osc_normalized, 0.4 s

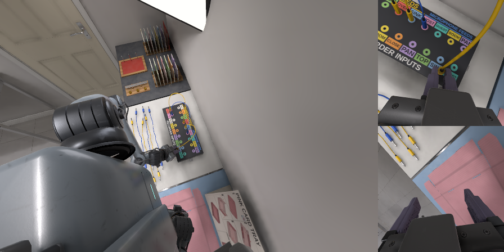R 39 -55 228, -22 17 -96, 78 -57 -28, 94. L 183 246 124, 59 11 -80, 21 -98 1, 15. Head 64 68. Camera 185 51 993, 16 34 -93, 90 -44 0

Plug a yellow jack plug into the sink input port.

[0.000, 0.000, 0.000, 0.000, 0.000, 0.000, -1.00, 0.204, 0.046, -0.024, 0.015, -0.016, -0.011, 1.00, 0.000, 0.000]
